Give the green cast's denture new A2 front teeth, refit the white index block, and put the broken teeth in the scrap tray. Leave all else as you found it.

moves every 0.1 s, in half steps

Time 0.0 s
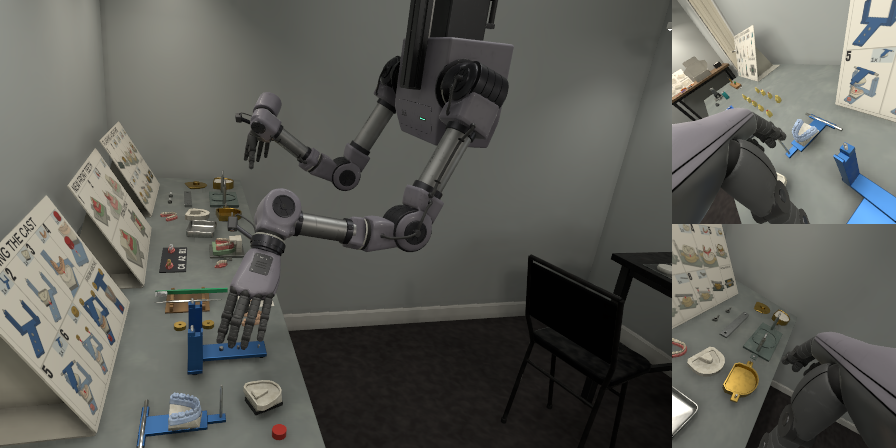C520 R436591647488599497477500597096t515488623i526605624m505606625r484606622l460602603e514590629 L464620443484599497509504600096t515512623i526395624m505394625r484394622l460398603e547589505

hold
Rm500498500
Rm500481499r501490501l500498501
Rm500456485r504458494l505476507
Rm500444462r505436467l511447495
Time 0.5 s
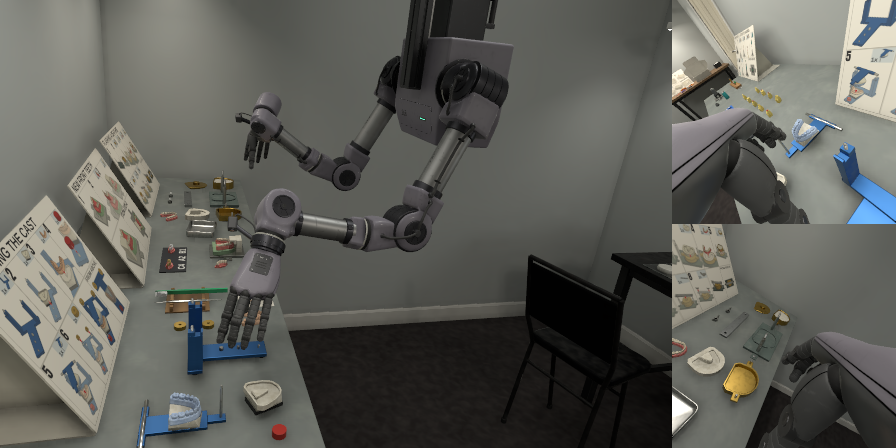C520 R436591647488599497477500597087t515488623i526605624m505574618r486579621l463588609e514590629 L464620443484599497509504600096t515512623i526395624m505394625r484394622l460398603e547589505

Ri500499500m500457456r504448447l512439467
Rm500481468r501476456l508460453
Rr500496478l502488465
Ri500501500m500499494r500499493l499501484
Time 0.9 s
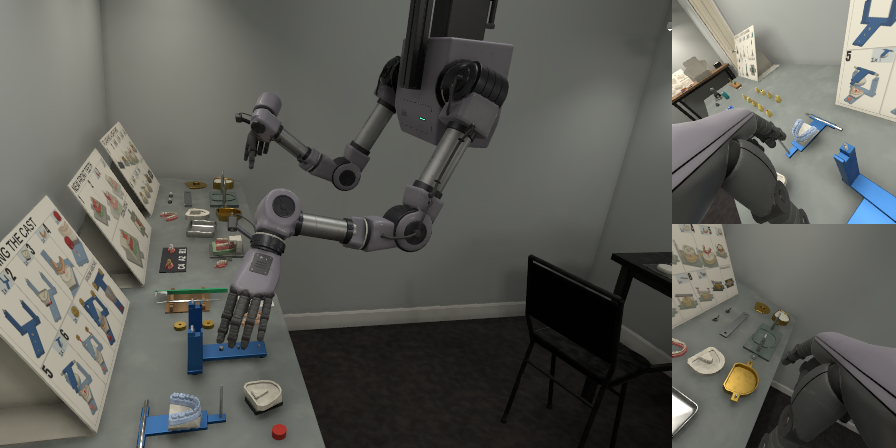C520 R436591647488599497477500597071t515488623i526604625m505544579r489540571l473537565e514590629 L464620443484599497509504600096t515512623i526395624m505394625r484394622l460398603e547589505

Rm500500495r500500495l500501494
Rl500500496 B500500504
B499500513
B498501526
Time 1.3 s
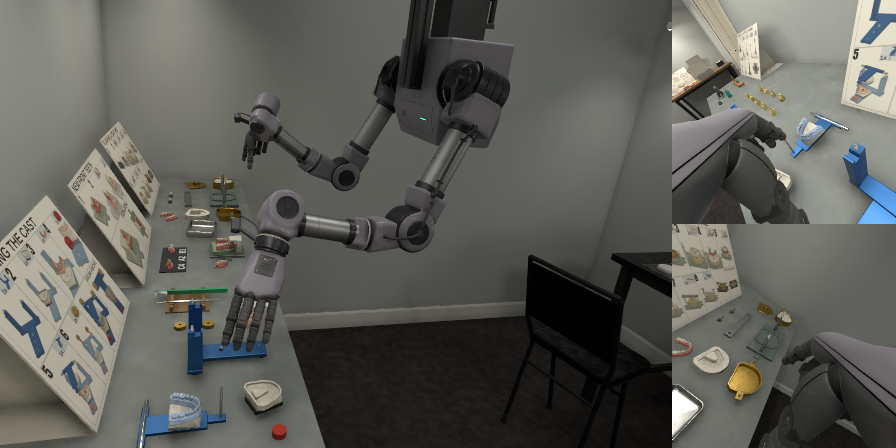C520 R434591643488599497475500597072t515488623i526605625m505544574r489540567l473537560e513590628 L468620440484599497506504600096t515512623i526395624m505394625r484394622l460398603e548589505

B497501539
B496501550
B495501558
B494502567
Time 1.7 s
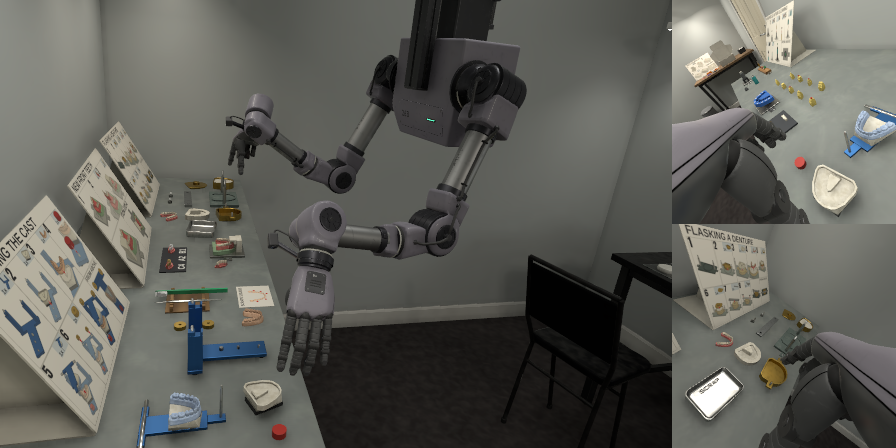C520 R429591621489599495460500592072t515488623i526605625m505544574r489540567l473537560e509590619 L494620425484599495490504599096t515512623i526395624m505394625r484394622l460398603e561589502

B494502573
B494502576
B494501576
B494501574
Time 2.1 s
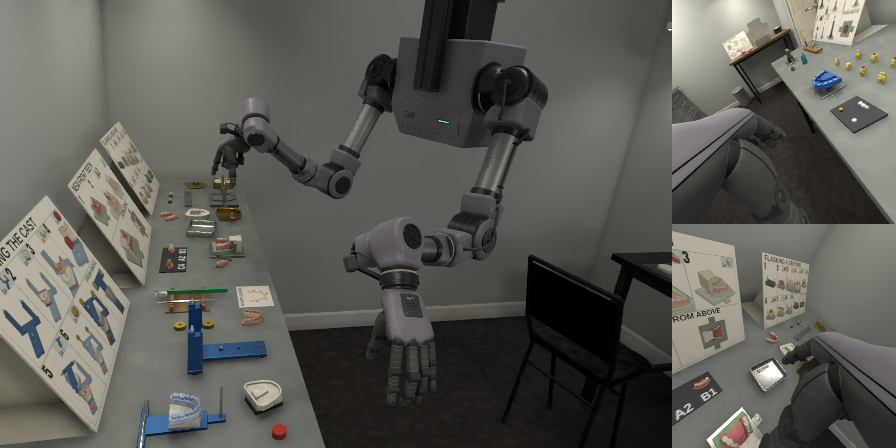C520 R427591587490599493440500580072t515488623i526605625m505544574r489540567l473537560e506590603 L534620411486599491468504595096t515512623i526395624m505394625r484394622l460398603e583589501

B494501571
B495502564
B496502554
B497501544
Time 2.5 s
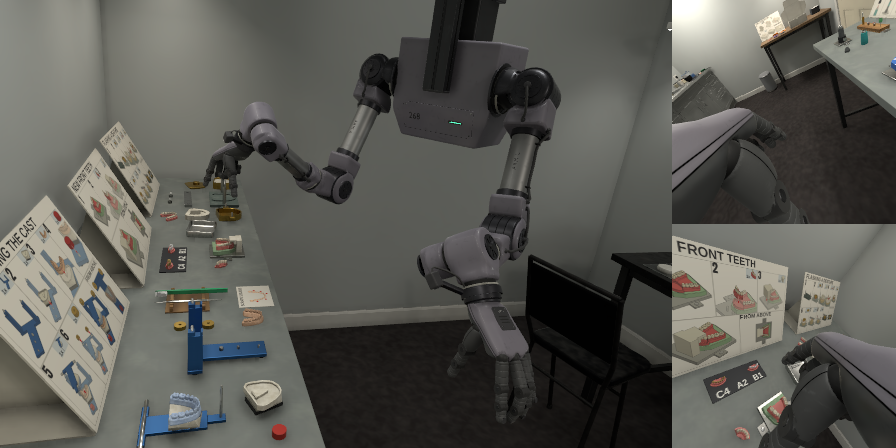C520 R431591559492599491427500568072t515488623i526605625m505544574r489540567l473537560e506590589 L569620407488599489451504587096t515512623i526395624m505394625r484394622l460398603e601589504

B498500532
B498500520
hold
hold
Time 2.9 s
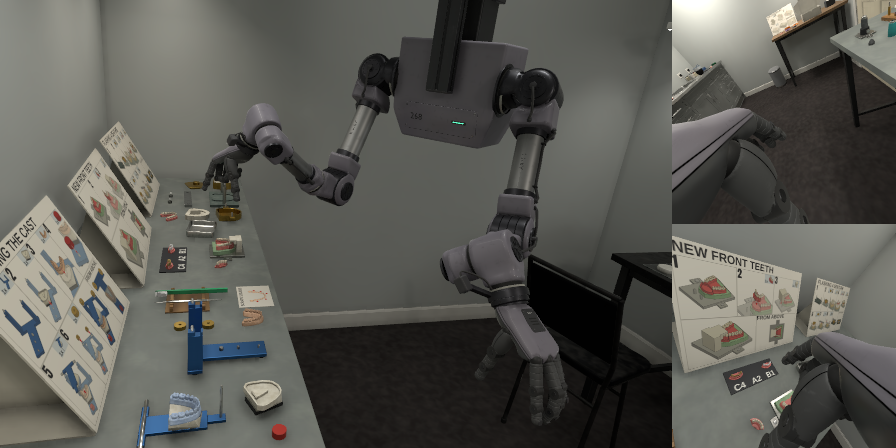C520 R433591552492599491423500564072t515488623i526605625m505544574r489540567l473537560e506590585 L579620407488599488447504585096t515512623i526395624m505394625r484394622l460398603e607589506

hold
hold
hold
hold
R495502506500502503500
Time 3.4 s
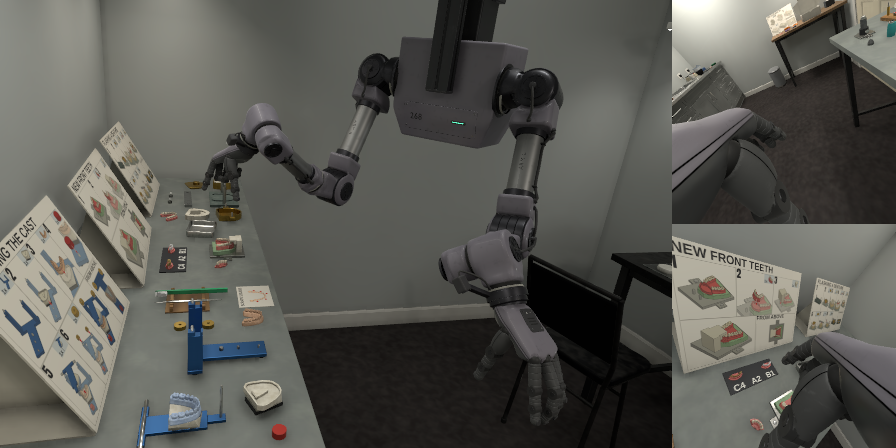C520 R433591553492599490423500564072t515488623i526605625m505544574r489540567l473537560e506590585 L578620407489599488447504585096t515512623i526395624m505394625r484394622l460398603e607589506

R486508519502504507500
R474516538503506512500
R464522555504508518500
R453524572506508525500
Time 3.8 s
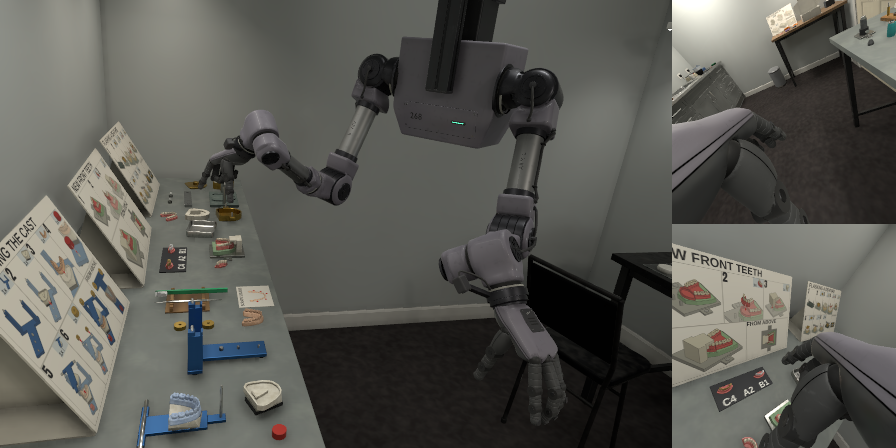C520 R427594560483598493426492567072t515488623i526605625m505544574r489540567l473537560e504592594 L578620407488599488447504585096t515512623i526395624m505394625r484394622l460398603e607589506

R447524585508506529500
R443518592508504533500
R440512600507500538500
R443502597506494539500
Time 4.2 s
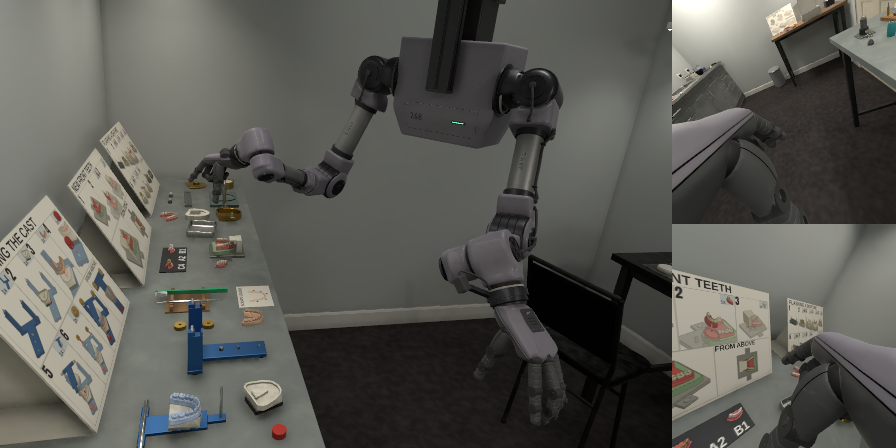C520 R416598577463593499432474569072t515488623i526605625m505544574r489540567l473537560e501593619 L578620407488599488447504585096t515512623i526395624m505394625r484394622l460398603e607589506

R444496588506486539500
R451490573505478536500
R462488554503470530500
R471488536500464523500
